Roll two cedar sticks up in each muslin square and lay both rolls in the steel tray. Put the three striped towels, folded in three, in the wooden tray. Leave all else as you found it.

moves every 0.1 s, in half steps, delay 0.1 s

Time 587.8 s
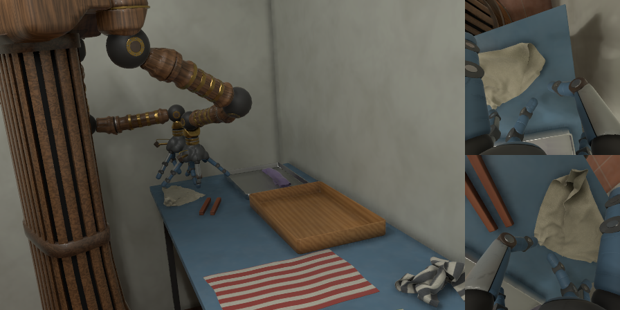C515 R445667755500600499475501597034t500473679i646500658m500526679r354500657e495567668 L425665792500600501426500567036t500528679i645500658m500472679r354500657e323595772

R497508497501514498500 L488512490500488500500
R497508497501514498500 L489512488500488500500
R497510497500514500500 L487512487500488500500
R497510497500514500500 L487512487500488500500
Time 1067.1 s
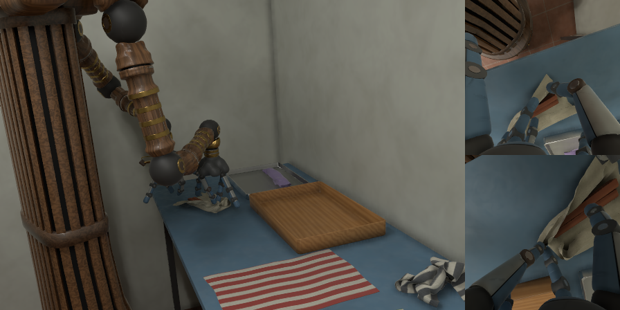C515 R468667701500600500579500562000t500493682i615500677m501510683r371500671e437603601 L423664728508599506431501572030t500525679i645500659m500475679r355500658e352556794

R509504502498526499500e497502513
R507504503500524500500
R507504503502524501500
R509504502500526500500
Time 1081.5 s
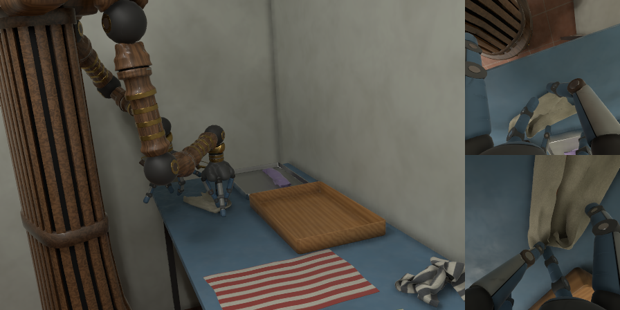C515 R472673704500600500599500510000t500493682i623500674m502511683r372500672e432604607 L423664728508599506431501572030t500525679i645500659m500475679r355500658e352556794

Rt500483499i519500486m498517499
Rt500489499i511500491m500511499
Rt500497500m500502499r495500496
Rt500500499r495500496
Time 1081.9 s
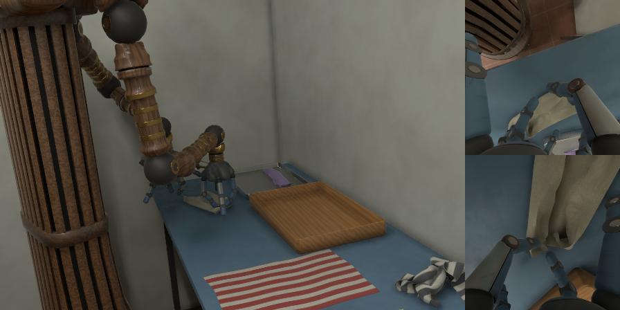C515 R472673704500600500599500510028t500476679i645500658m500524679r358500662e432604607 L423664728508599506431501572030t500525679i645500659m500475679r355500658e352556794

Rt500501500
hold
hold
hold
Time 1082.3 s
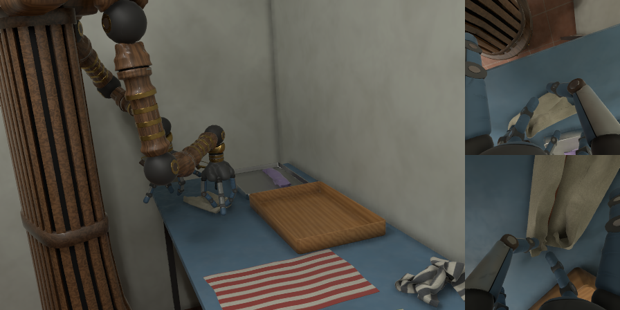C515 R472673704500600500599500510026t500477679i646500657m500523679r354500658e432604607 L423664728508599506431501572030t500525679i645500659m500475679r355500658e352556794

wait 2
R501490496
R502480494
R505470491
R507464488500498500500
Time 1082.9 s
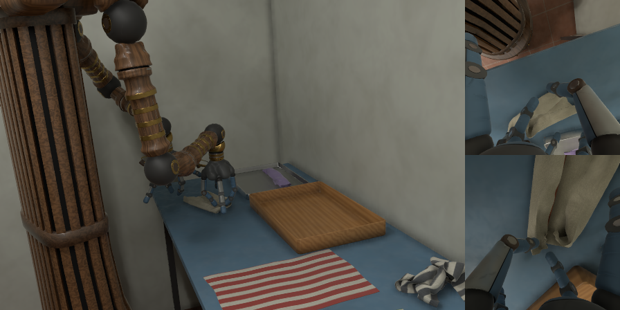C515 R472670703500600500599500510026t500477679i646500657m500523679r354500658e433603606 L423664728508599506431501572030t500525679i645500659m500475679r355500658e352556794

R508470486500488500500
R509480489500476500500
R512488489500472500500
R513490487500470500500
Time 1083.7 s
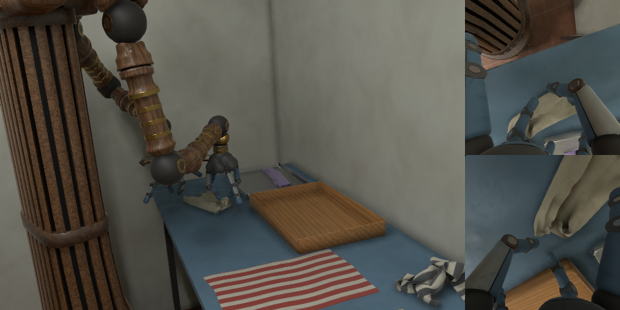C515 R477663698500600500589500545026t500477679i646500657m500523679r354500658e439602602 L424664728508599506431501572030t500525679i645500659m500475679r355500658e352556794

R513492484500472500500
R513492487500470500500
R510492490500470500500
R507494495502470501500
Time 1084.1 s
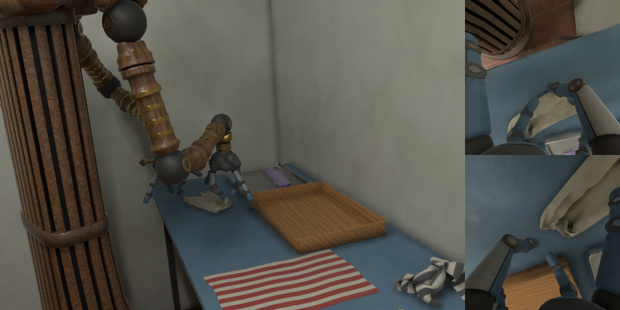C515 R481661696500600500576500565026t500477679i646500657m500523679r354500658e445601599 L424664728508599506431501572030t500525679i645500659m500475679r355500658e352556794

R505498497502470501500e517496498
R501498498500470500500
R500498500500472500500
R500498500500472500500
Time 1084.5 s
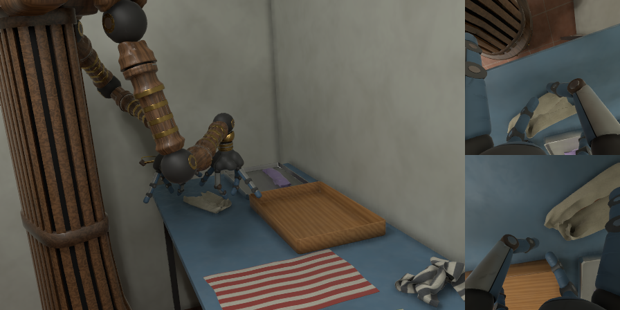C515 R482660696500600500559500581026t500477679i646500657m500523679r354500658e450600597 L424664728508599506431501572030t500525679i645500659m500475679r355500658e352556794

R500500500500470500500
R500500500501470498500
R500498500501470498500
R497498500502470501500
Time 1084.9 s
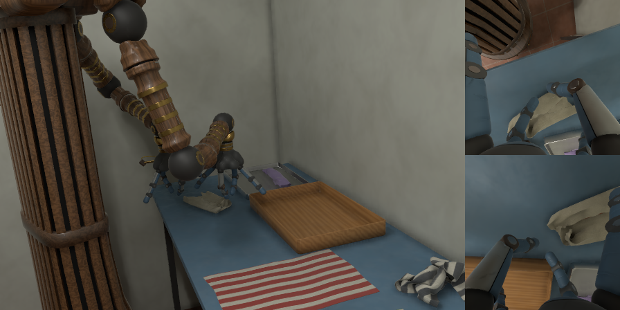C515 R482660696500600500538500592026t500477679i646500657m500523679r354500658e456597596 L424664728508599506431501572030t500525679i645500659m500475679r355500658e352556794

R499498502502470501500
R502498501500470500500
R502498501500470500500
R499500502502472501500
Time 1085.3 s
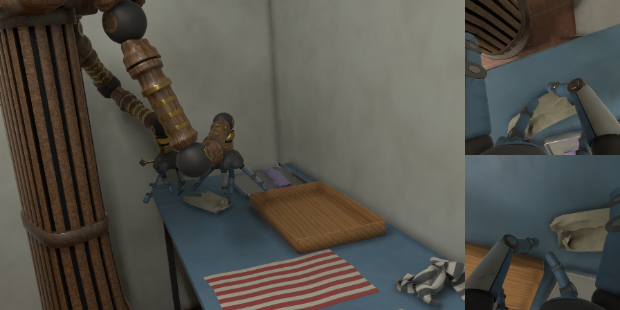C515 R482660697500600500515500599026t500477679i646500657m500523679r354500658e463595595 L424664728508599506431501572030t500525679i645500659m500475679r355500658e352556794

R499500502502472501500
R499498502500470500500
R499498502500470500500
R500498500500472500500
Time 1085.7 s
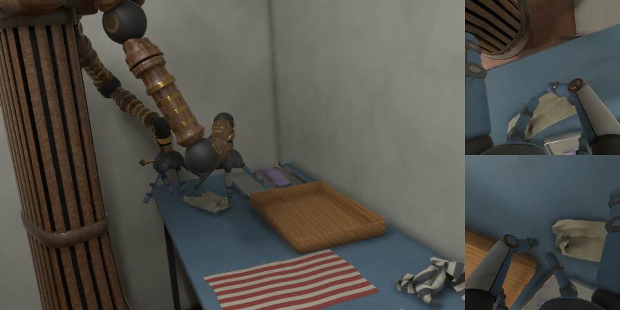C515 R482660698500600500492500600026t500477679i646500657m500523679r354500658e469592595 L424664728508599506431501572030t500525679i645500659m500475679r355500658e352556794

R500498500500476500500
R500500500502484501500
R498500499502492501500
hold
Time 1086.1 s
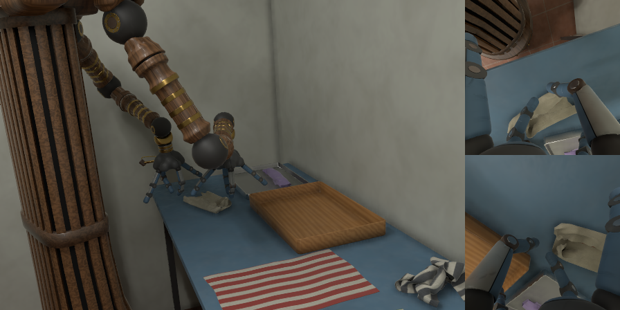C515 R482660698499600500476500597026t500477679i646500657m500523679r354500658e473590594 L424664728508599506431501572030t500525679i645500659m500475679r355500658e352556794

hold
hold
L503502497
L508508493501504498500
L512512492501508498500
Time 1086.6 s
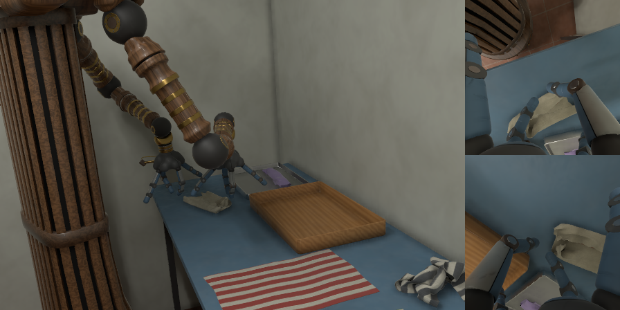C515 R482660698499600500476500597026t500477679i646500657m500523679r354500658e473590594 L424664728508599506431501573030t500525679i645500659m500475679r355500658e353556794

L515514491500510500500
L516514490500510500500
L517516488502510501500
L516516490502510501500
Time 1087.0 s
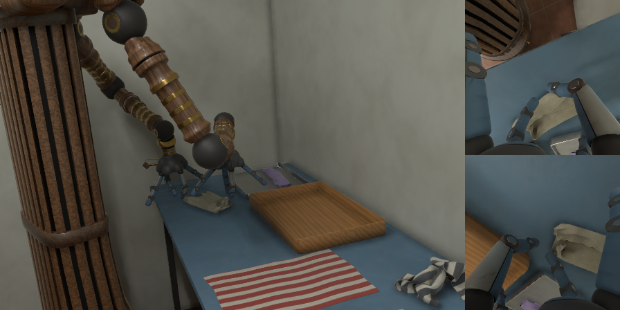C515 R482660698499600500476500597026t500477679i646500657m500523679r354500658e473590594 L428669725508599506438500578030t500525679i645500659m500475679r355500658e359558792

L514516488500510500500
L515516491500510500500
L515518494501508498500
L514520496
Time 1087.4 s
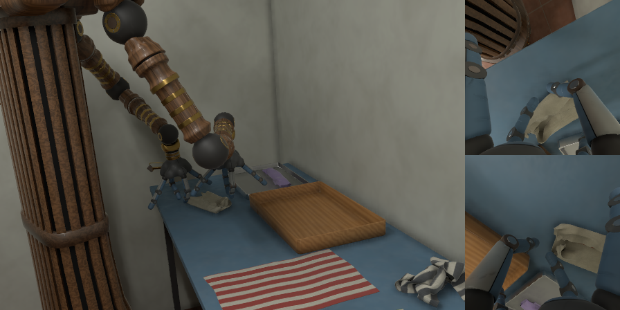C515 R482660698499600500476500597026t500477679i646500657m500523679r354500658e473590594 L432673724509599506444500583030t500525679i645500659m500475679r355500658e364559790

L508520499
L506516502500500500500
L504510501
L503504500
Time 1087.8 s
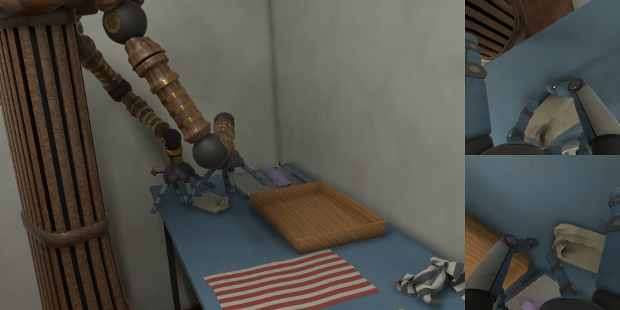C515 R482660698499600500476500597026t500477679i646500657m500523679r354500658e473590594 L434676724508599506444500583030t500525679i645500659m500475679r355500658e365560789

hold
hold
L503500503
L508500506
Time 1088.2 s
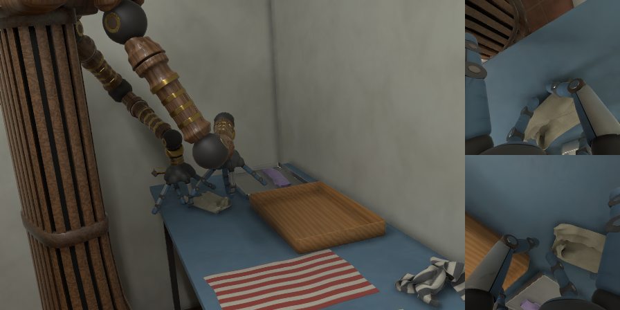C515 R482660698499600500476500597026t500477679i646500657m500523679r354500658e473590594 L435677724509599506444500583030t500525679i645500659m500475679r355500658e365561789

L511498506
L511498506
L509498508
L509496508
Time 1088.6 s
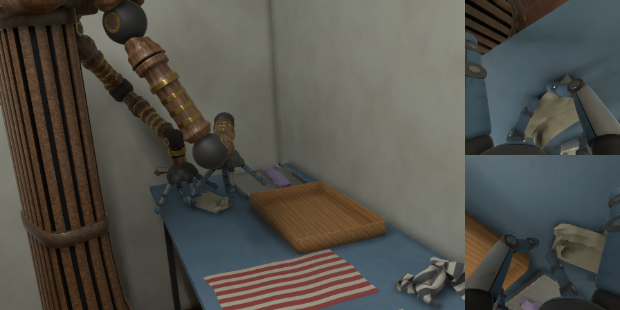C515 R482660698499600500476500597026t500477679i646500657m500523679r354500658e473590594 L437677726509599506444500583030t500525679i645500659m500475679r355500658e367560789

L506492505
L503488503
L503486503
L505486504
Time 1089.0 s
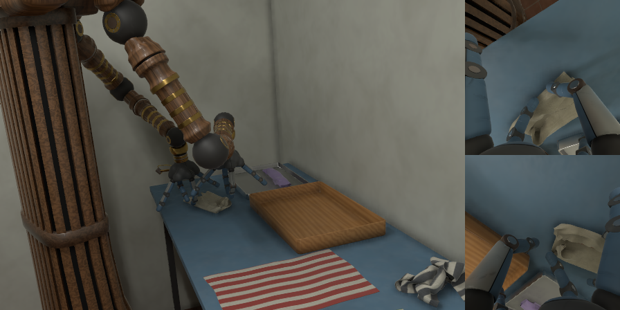C515 R482660698499600500476500597026t500477679i646500657m500523679r354500658e473590594 L439675727509599506444500583030t500525679i645500659m500475679r355500658e367559790

L505488504
L506490505
L509492505
L511494506
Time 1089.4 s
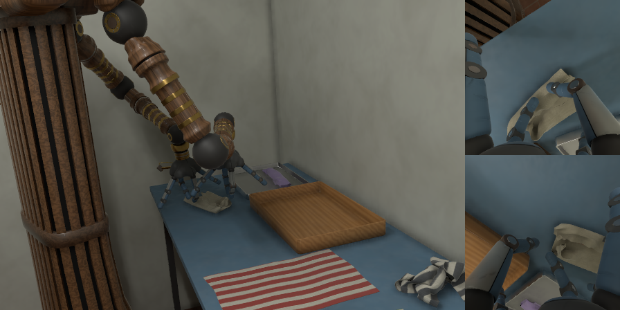C515 R482660698499600500476500597026t500477679i646500657m500523679r354500658e473590594 L440672728509599506444500583030t500525679i645500659m500475679r355500658e368557790

L511496506
L511496506
L511498506
L509498508
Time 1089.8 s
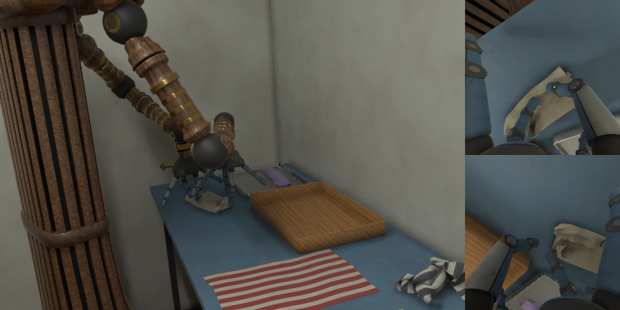C515 R482660698499600500476500597026t500477679i646500657m500523679r354500658e473590594 L443672730509599506444500583030t500525679i645500659m500475679r355500658e369557790

L509498508
L511500506
L511500506
L509498508
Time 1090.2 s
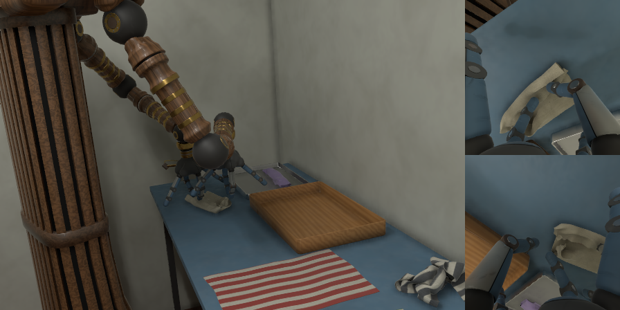C515 R482660698499600500476500597026t500477679i646500657m500523679r354500658e473590594 L446672732509599506444500583030t500525679i645500659m500475679r355500658e371556790

hold
L500498500
hold
hold
L505500504
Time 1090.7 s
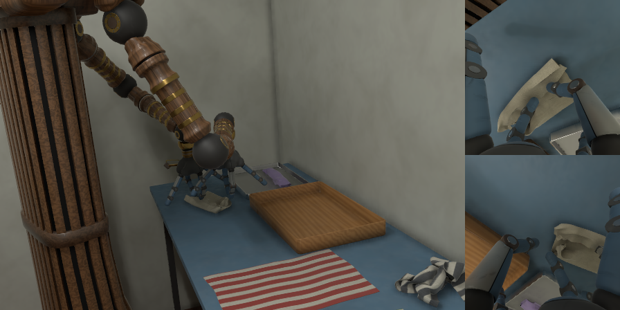C515 R482660698499600500476500597026t500477679i646500657m500523679r354500658e473590594 L447672732509599506444500583030t500525679i645500659m500475679r355500658e371556790

L509500508
L514500508
L514502508
L512504507
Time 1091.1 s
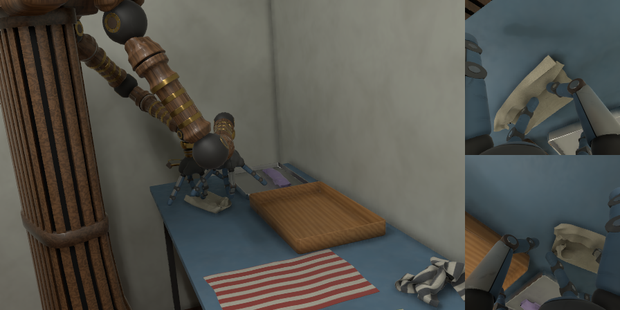C515 R482660698499600500476500597026t500477679i646500657m500523679r354500658e473590594 L450673735508599506444500583030t500525679i645500659m500475679r355500658e372556790

L511506506e514496498
L508510506
L506510505
L503506503
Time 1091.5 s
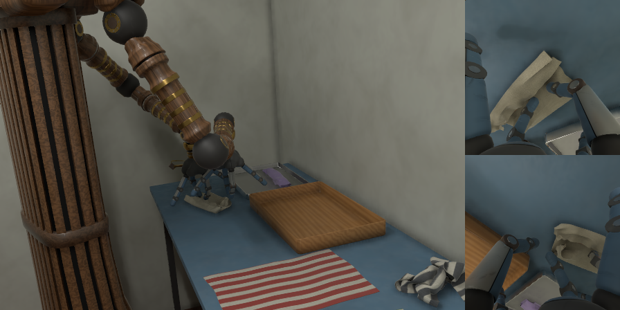C515 R482660698499600500476500597026t500477679i646500657m500523679r354500658e473590594 L452675736508599506444500583030t500525679i645500659m500475679r355500658e374556790

hold
hold
hold
R496500502 L498492499
R492502507 L500482500
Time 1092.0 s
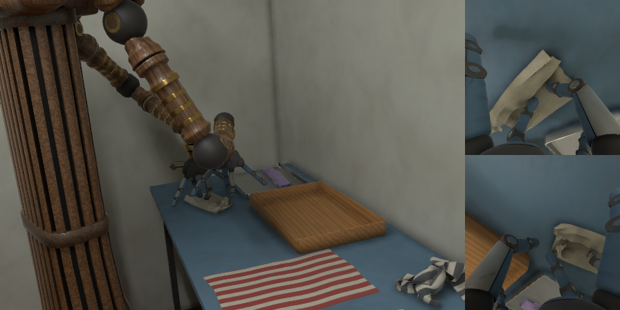C515 R482660698499600500476500597026t500477679i646500657m500523679r354500658e473590595 L452675736509599506444500583030t500525679i645500659m500475679r355500658e374556790

R490504512 L499474504
R487506516 L500470510
R487504516 L498474519499498502500
R489502514 L494480526496496505500
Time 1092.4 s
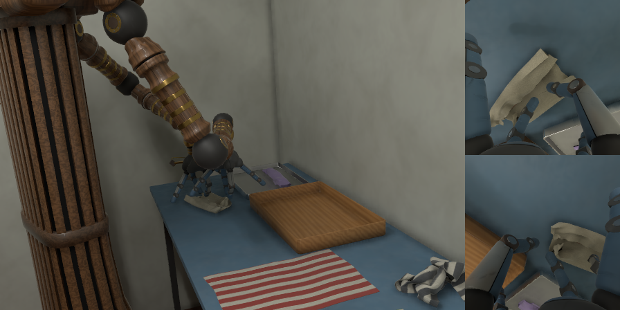C515 R480662702499600500476500597026t500477679i646500657m500523679r354500658e472591598 L452669738509599506444500583030t500525679i645500659m500475679r355500658e373552792

R490502512 L495484529496494505500
R491502511 L496486530496494505500
R491502511 L495488532496496505500
R491502511 L494488533498496506500
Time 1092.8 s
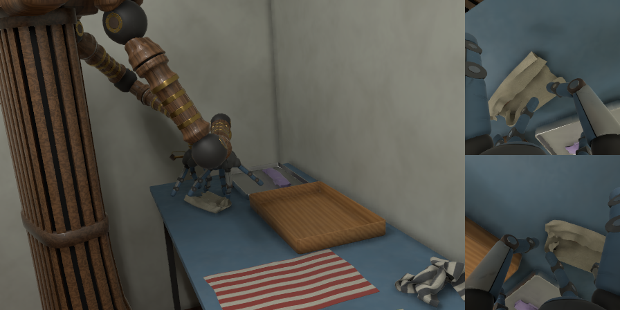C515 R478662705499600500476500597026t500477679i646500657m500523679r354500658e471591601 L451666745505600503440500580030t500525679i645500659m500475679r355500658e370549795

R491502511 L495488532498496506500
R492502509 L496488530496494505500
R494502508 L496490525496496505500
R495500506 L496492517497498503500
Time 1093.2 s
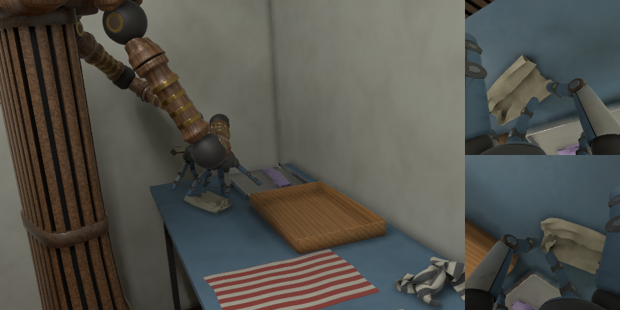C515 R477663707499600500476500597026t500477679i646500657m500523679r354500658e471592603 L450664752501600501437500578030t500525679i645500659m500475679r355500658e368546798

hold
hold
hold
hold
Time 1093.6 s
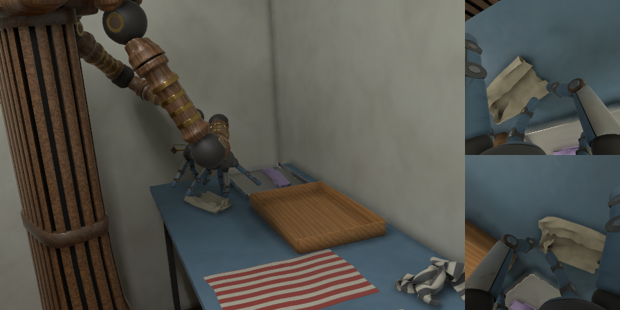C515 R477663708499600500476500597026t500477679i646500657m500523679r354500658e471592604 L450663754500600500437500578030t500525679i645500659m500475679r355500658e368546798

hold
hold
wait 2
Le484528487
Le469550478
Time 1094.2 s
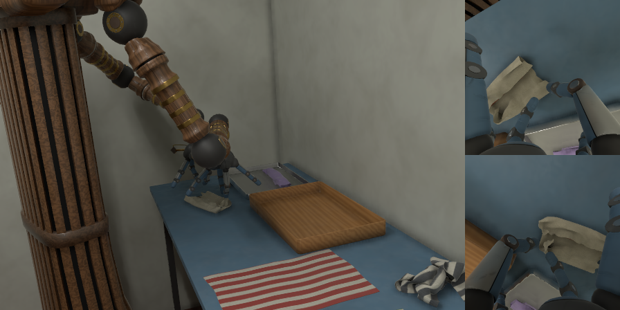C515 R477663708499600500476500597026t500477679i646500657m500523679r354500658e471592604 L450663754500600500437500578030t500525679i645500659m500475679r355500658e366548797

Le467552474
Le471550472
L500500497e473548470
Le475548467
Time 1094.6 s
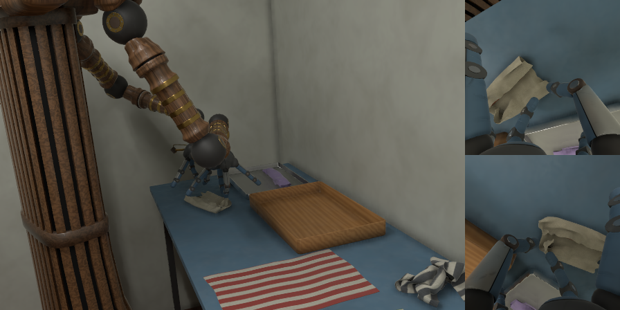C515 R477663708499600500476500597026t500477679i646500657m500523679r354500658e471592604 L450663754500600500437500578030t500525679i645500659m500475679r355500658e359559791

Le476548466
Le478546464
Le487532474
hold
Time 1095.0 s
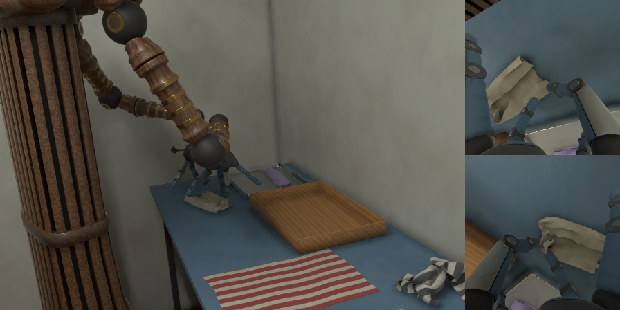C515 R477663708499600500476500597026t500477679i646500657m500523679r354500658e471592604 L450663754500600500437500578030t500525679i645500659m500475679r355500658e353568784

hold
Lt500505500m500505500
Lt500507499
Lt500507499m500505500
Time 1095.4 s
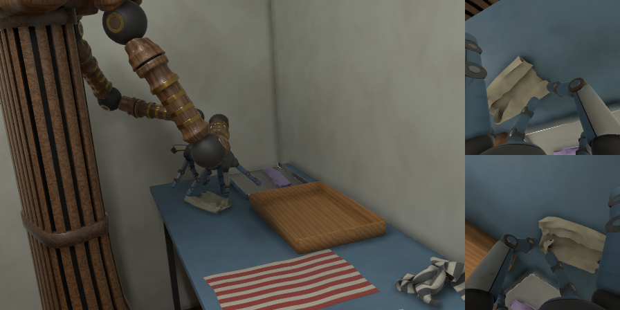C515 R477663708499600500476500597026t500477679i646500657m500523679r354500658e471592604 L450663754500600500437500578031t500529679i645500659m500478679r355500658e353569784

Lt500508499m500505500
Lt500510500m500505500
Lt500512501m500505500
Lt500510501m500503500
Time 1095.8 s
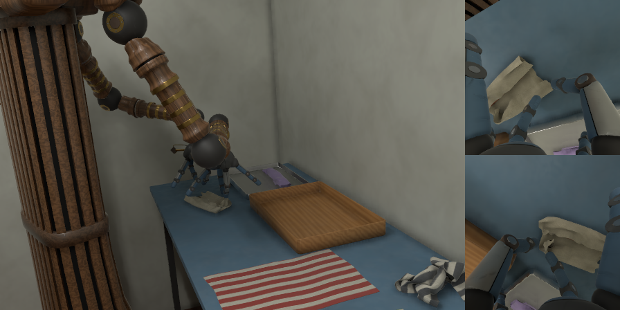C515 R477663708499600500476500597026t500477679i646500657m500523679r354500658e471592604 L450663754500600500437500578038t500541678i645500659m500484679r355500658e354568784

hold
hold
hold
R497500500500498500500 L501502498501496498500
R495504503500494500500 L507506498501492498500
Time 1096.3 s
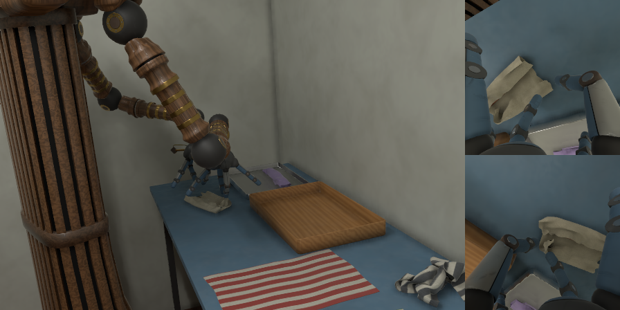C515 R477663708499600500476500597026t500477679i646500657m500523679r354500658e471592604 L450663754500600500437500578042t500547679i645500659m500485679r355500658e353569784

R493506505500492500500 L514510496500490497500
R492506507501490498500 L518512494501488496500
R492506507501490498500 L518514497501488496500
R492506507500490500500 L517514495499488494500
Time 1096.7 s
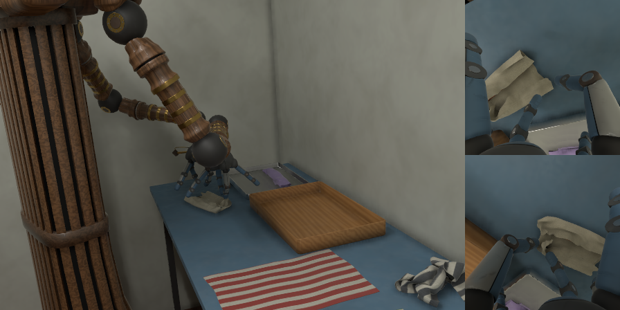C515 R475665710500600500469500595026t500477679i646500657m500523679r354500658e472591606 L454666753502600500431501572042t500547679i645500659m500485679r355500658e355572781

R493510505500490500500 L514516496501488493500
R493512505500492500500 L512520497501488496500
R495516503 L508522496
R497520500502498501500 L504522498501498498500
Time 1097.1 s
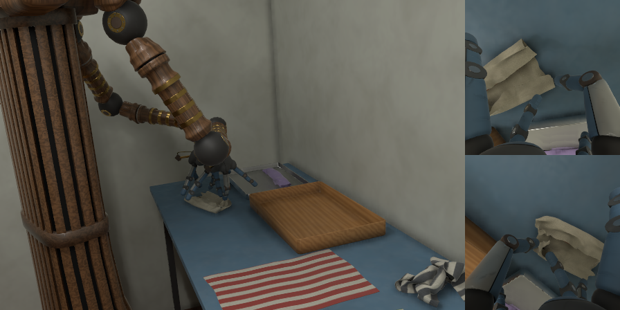C515 R474667712500600500463500593026t500477679i646500657m500523679r354500658e473591608 L457670752505600500425504566042t500547679i645500659m500485679r355500658e356575777

R498522499 L501524498
R497520497 L498524499
R497514497 L498518499
R500510497 L500512497
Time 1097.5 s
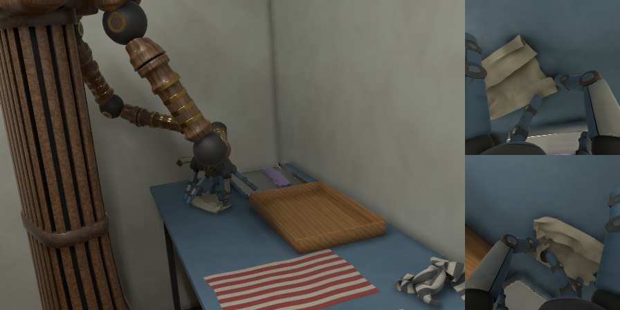C515 R474673712499600500463500593026t500477679i646500657m500523679r354500658e472591608 L458676753505600501424504565042t500547679i645500659m500485679r355500658e357576776

hold
R498500499
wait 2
Lt500494503
hold
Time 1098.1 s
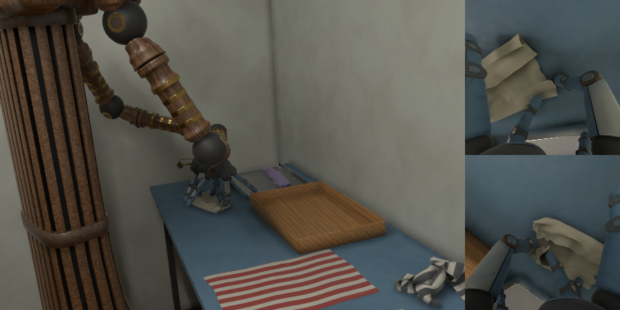C515 R474673712499600500463500593026t500477679i646500657m500523679r354500658e471591608 L458677752505600501424503565042t500547679i645500659m500485679r355500658e357577775

hold
hold
L500504497t500498500
hold
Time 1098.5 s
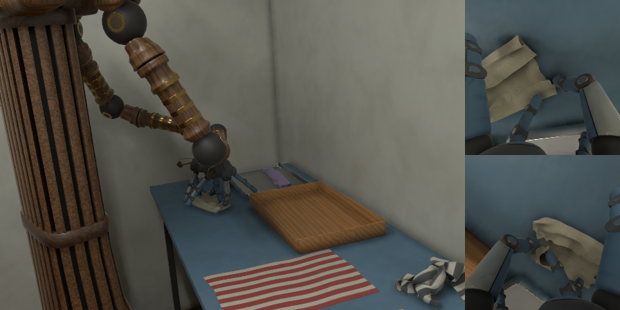C515 R474673712499600500463500593026t500477679i646500657m500523679r354500658e471591608 L457677753505600502424502565037t500542682i645500659m500485679r355500658e357576776

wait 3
Rt500508499m500494499
hold
Rt500508499m500494498
Rt500509497m500493497
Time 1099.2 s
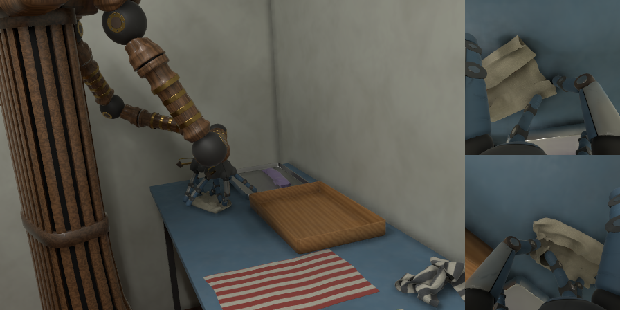C515 R474673712499600500463500593014t500484678i646500657m500518678r354500658e471591608 L457677753505600502424502565037t500542682i645500659m500485679r355500658e357576776

Rt500510496m500493497
Rt500510496m500494498
Rt500510495m500494497
Rt500509495m500493497
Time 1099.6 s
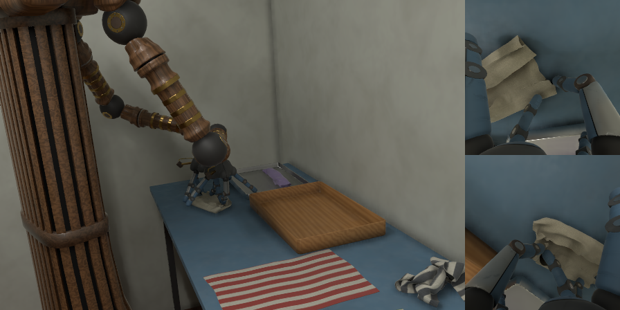C515 R474673712499600500463500593000t500494676i646500657m500513676r354500658e471591608 L457677753505600502424502565037t500542682i645500659m500485679r355500658e357576776

Rt500509495
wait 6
Lt500495497m500511494
Lt500493502
Lt500493502m500511494
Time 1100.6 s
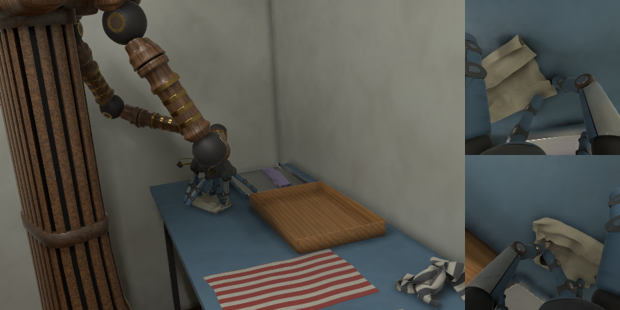C515 R474673712499600500463500593000t500495676i646500657m500514677r354500658e471591608 L457677753505600502424503565025t500538681i645500659m500493675r355500658e357576775

Lm500510494
hold
hold
hold
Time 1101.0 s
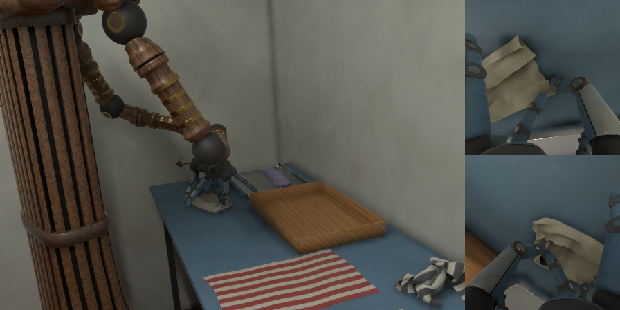C515 R474673712499600500463500593000t500495676i646500657m500514677r354500658e471591608 L457676753504600502424502565014t500536683i645500659m500503669r355500658e357576776

hold
hold
hold
hold
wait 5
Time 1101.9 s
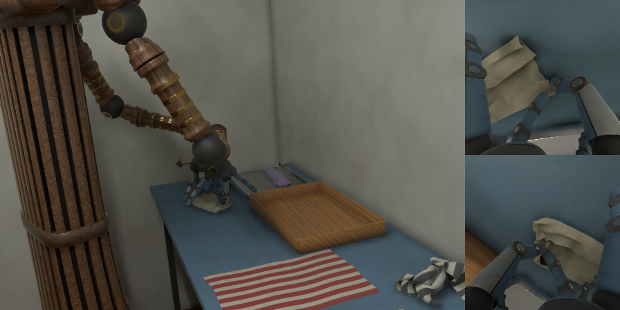C515 R474673712499600500463500593000t500495676i646500657m500514677r354500658e471591608 L457676753504600502424502565014t500536683i645500659m500503669r355500658e357576776

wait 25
L501500496t500485495m500473510
L501494496t500489493m500471509
L500486497t500495495m500473507
L498482499t500504500
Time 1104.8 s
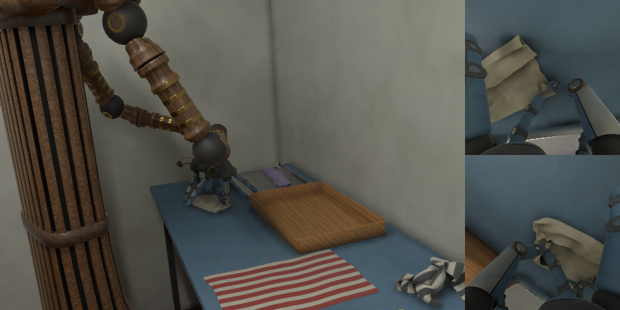C515 R474673712499600500463500593000t500495676i646500657m500514677r354500658e471592608 L458676752505600501424503565025t500525678i645500659m500480677r355500658e356576776

L500482497
L500484497
hold
hold
